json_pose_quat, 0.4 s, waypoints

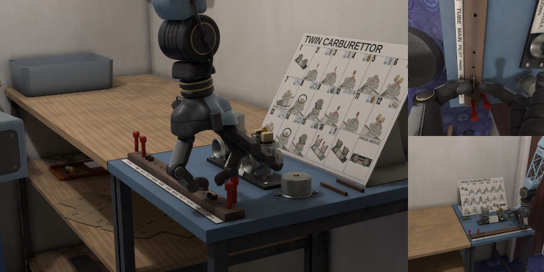R 571 -13 840, 14 -3 -99, 97 -20 14, 13, tips 0 -21 158, 30 124 157, 0 16 160, -30 123 159. Base. Camera -172 -953 1232, 59 77 -24, 79 -62 -3
{"arm": {"position": [0.571, -0.013, 0.840], "rotation": [0.056, 0.772, 0.632, 0.046], "gripper": 0.013, "thumb": [0.000, -0.021, 0.158], "index": [0.030, 0.124, 0.157], "middle": [0.000, 0.016, 0.160], "ring": [-0.030, 0.123, 0.159]}, "base": [0.000, 0.000, 0.000]}

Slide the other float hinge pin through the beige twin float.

{"arm": {"position": [0.570, -0.013, 0.838], "rotation": [0.053, 0.770, 0.634, 0.047], "gripper": 0.011, "thumb": [0.000, -0.019, 0.158], "index": [0.030, 0.125, 0.157], "middle": [0.000, 0.017, 0.160], "ring": [-0.030, 0.125, 0.157]}, "base": [-0.001, 0.000, 0.000]}
